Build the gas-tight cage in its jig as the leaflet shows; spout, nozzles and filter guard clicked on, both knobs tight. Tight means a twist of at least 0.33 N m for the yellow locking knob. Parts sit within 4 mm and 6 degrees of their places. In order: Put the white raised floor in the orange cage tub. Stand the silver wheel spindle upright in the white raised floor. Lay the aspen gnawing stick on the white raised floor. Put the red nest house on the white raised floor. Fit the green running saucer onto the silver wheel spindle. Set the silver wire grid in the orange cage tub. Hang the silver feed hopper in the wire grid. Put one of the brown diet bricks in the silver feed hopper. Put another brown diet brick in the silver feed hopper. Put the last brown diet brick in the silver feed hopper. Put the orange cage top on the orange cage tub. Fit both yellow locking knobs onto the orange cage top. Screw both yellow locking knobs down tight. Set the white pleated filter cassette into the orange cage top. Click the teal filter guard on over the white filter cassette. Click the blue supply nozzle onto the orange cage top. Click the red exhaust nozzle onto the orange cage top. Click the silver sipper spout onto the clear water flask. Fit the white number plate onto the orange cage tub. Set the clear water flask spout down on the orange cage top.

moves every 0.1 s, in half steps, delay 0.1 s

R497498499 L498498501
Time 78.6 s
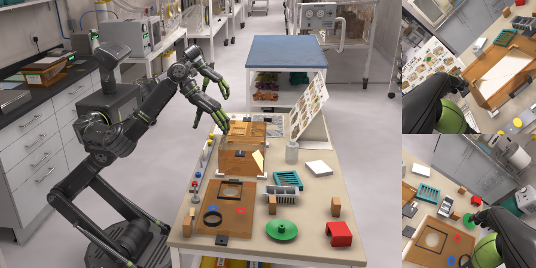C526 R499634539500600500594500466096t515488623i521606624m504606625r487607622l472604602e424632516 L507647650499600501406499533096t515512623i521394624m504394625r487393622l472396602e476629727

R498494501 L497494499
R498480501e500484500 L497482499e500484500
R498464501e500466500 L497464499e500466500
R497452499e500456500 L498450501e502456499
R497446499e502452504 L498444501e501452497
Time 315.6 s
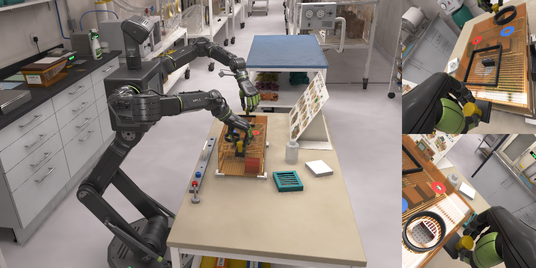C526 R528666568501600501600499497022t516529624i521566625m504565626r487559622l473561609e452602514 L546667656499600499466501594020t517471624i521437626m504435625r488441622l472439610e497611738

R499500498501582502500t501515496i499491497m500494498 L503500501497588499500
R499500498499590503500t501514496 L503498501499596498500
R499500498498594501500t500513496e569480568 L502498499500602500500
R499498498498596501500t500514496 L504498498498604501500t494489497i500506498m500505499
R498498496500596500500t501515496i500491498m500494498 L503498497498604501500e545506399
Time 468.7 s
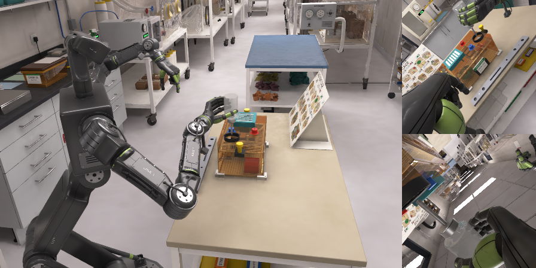C526 R521637586593481531468501595050t515513625i521578625m504578625r488578622l472574609e471669478 L455639661499600500414499552047t515496624i515411625m506456575r490460566l479461559e368617688

R500528500
R499540498
R497552497
R498556496
R498554496
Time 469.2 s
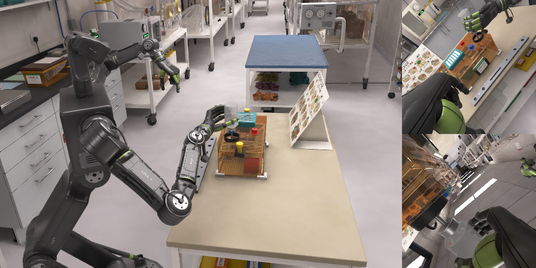C526 R521648586593481531469501595050t515513625i521578625m504578625r488578622l472574609e466675478 L455639661499600500414499552047t515496624i515411625m506457575r490460566l479461559e368617688

R499544498
R499530498
R499522498
R498516496
R498508496
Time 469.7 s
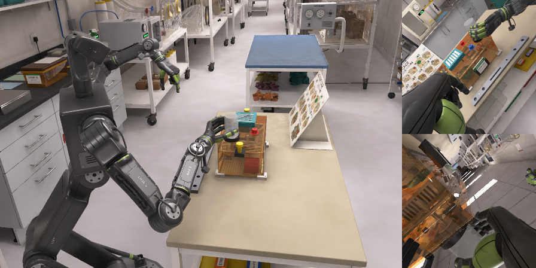C526 R522659586593481531469501595050t515513625i521578625m504578625r488578622l472574609e459682479 L455639661499600500414499552047t515496624i515411625m506457575r490460566l479461559e368617688

hold
hold
hold
R498502496
R498508496502500499500
R498512496
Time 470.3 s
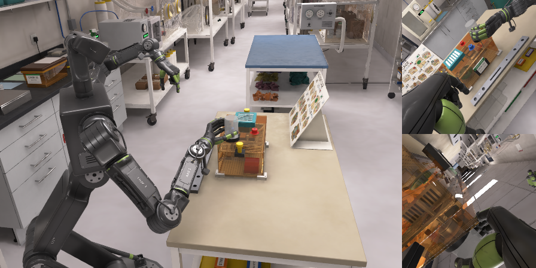C526 R521660586593481531469501595050t515513625i521578625m504578625r488578622l472574609e458683479 L455639661499600500414499552047t515496624i515411625m506457575r490460566l479461559e368617688

R498510496
R498504496
R498502496
Rt500513498i500493499
Rt500512498m500496500
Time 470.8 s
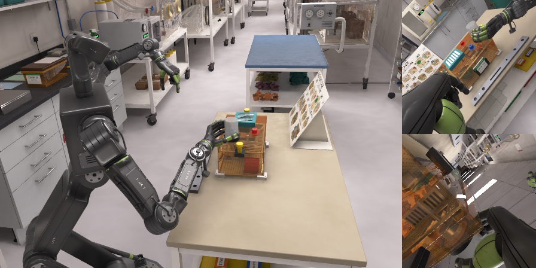C526 R522662586593480531469501595050t515513625i521578625m504579625r488578622l472574609e456685480 L455639661499600500414499552047t515496624i515411625m506457575r490460566l479461559e368617688

Rt500509499i500495499m500497500r500499500
Rt500503500i500498500m500499500
Rt500499500i500501500m500501500r500501500l500501500
Rt500497500i500503500m500503499r500503500l500504500
Rt500495500i500505500m500505500r500505500l500506500
Rt501487500i500514500m500514500r500515499l500518498
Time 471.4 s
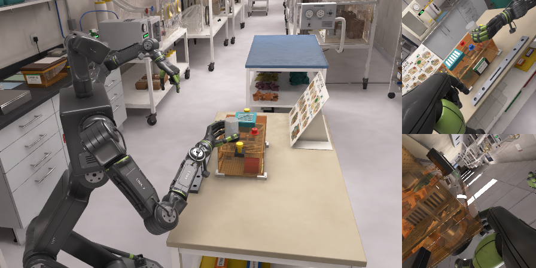C526 R521663586593480531469501595055t514511624i521581625m504581625r488581622l472577609e456685480 L455639661499600500414499552047t515496624i515411625m506457575r490460566l479461559e368617688

Rt501490500i500512500m500511500r500512500l500516498
Ri500508500
R497498497t500499500
R487500495
R475502489
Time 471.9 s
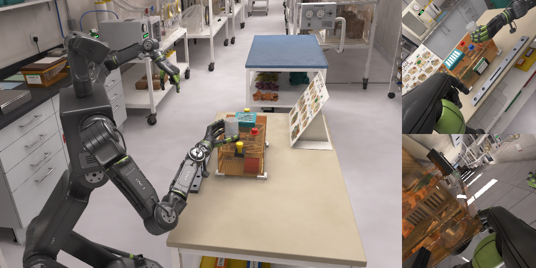C526 R520663586593480531469501595077t515501625i521593626m504593625r488593622l472594607e455686480 L455639661499600500414499552047t515496624i515411625m506457575r490460566l479461559e368617688

R467504486
R462506484
R450508481
R437510478
R430502476
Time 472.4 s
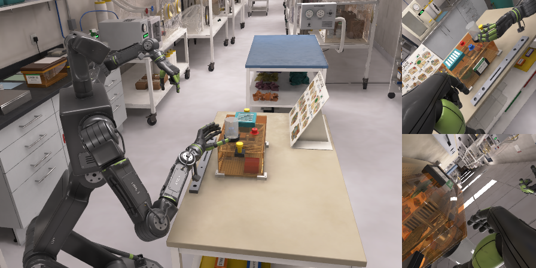C526 R508665582593480531469501595077t515501625i521593626m504593625r488593622l472594607e446689475 L455639661499600500414499552047t515496624i515411625m506457575r490460566l479461559e368617688

R432492475
R445486479
R460486485
R479490492
hold
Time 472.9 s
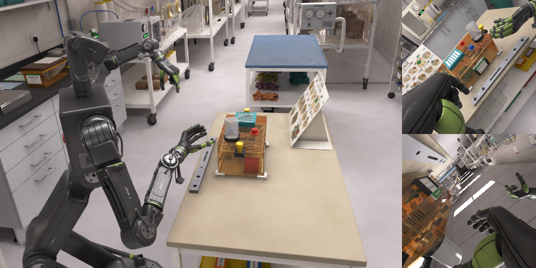C526 R496663578593480531469501595077t515501625i521593626m504593625r488593622l472594607e439690470 L455639661499600500414499552047t515496624i515411625m506457575r490460566l479461559e368617688

hold
hold
hold
hold
hold
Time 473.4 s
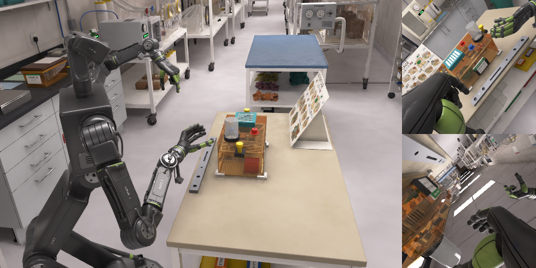C526 R496663578593480531469501595077t515501625i521593626m504593625r488593622l472594607e438691470 L455639661499600500414499552047t515496624i515411625m506457575r490460566l479461559e368617688

hold
hold
hold
hold
hold
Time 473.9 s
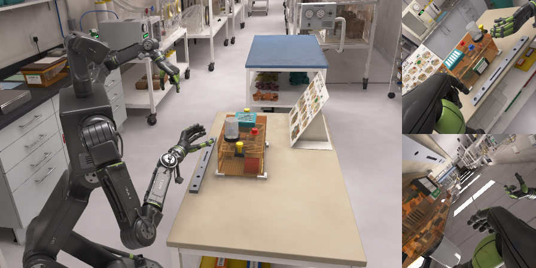C526 R496663578593480531469501595077t515501625i521593626m504593625r488593622l472594607e438691470 L455639661499600500414499552047t515496624i515411625m506457575r490460566l479461559e368617688

done
